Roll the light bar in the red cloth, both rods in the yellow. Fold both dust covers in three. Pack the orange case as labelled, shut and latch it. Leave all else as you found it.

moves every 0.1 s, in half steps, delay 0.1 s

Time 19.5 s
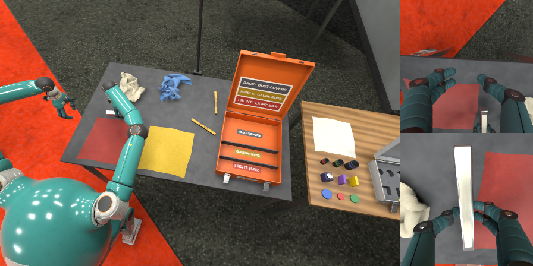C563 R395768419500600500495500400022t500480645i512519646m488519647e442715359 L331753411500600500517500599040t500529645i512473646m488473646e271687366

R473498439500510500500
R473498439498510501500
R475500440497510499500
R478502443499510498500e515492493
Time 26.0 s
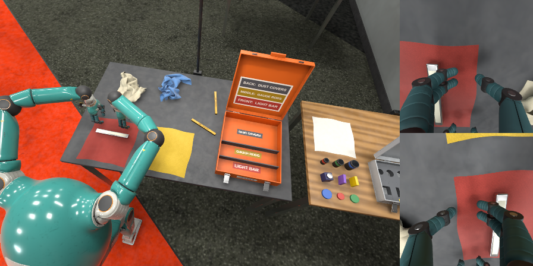C563 R406769407500600501481501402038t500472645i512527646m488527647e459715353 L367769412500600500518500598031t500525645i512477646m488477646e302693378

R500526496t500505499i500496499m500495499 L499526498
R499534494498498501500t500501500i500499500m500498500 L499534498499502498500
R499530494t500506499i500496499m500495499 L500530500
R500520496t500500501i500499500m500499500 L500520500
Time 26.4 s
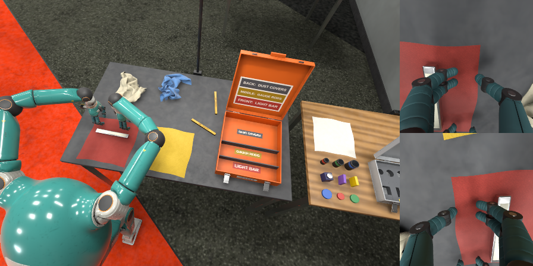C563 R406774406500600500482500402033t500475645i512525646m488524646e459717353 L367774412500600500519500598031t500525645i512477646m488477646e302695379

Rt500504499i500497499m500497499
Rt500498501i500500501m500501501
hold
hold
R500502500t500499500 L500502500
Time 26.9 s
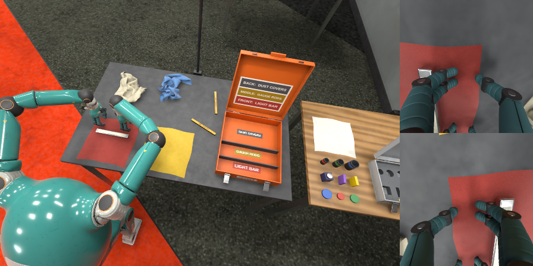C563 R406776405500600500482500402031t500475646i512524647m488524647e460719353 L367776412500600500519500598031t500525645i512477646m488477646e302696380

R500504500 L500504500
R500506500 L500506500
R498506501 L500506500
R498506501 L500506500
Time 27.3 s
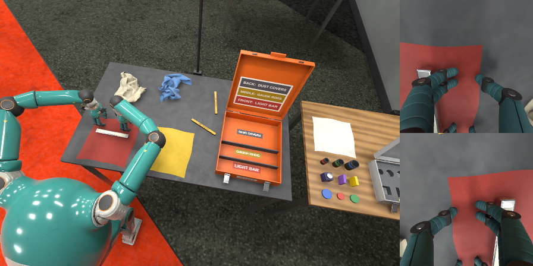C563 R406777405500600500482500402032t500475645i512524647m488524647e460719353 L367777412501600500519500598031t500525645i512477646m488477646e302697380

R500506500
R500508500m500500499
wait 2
Li500499501
L498506501
L498506501500500500500
Rt500503500i500496500m500497500 Lt500496500i500503500m500504500
Rt500504500i500495500m500496500 L499504498t500495500i500504500
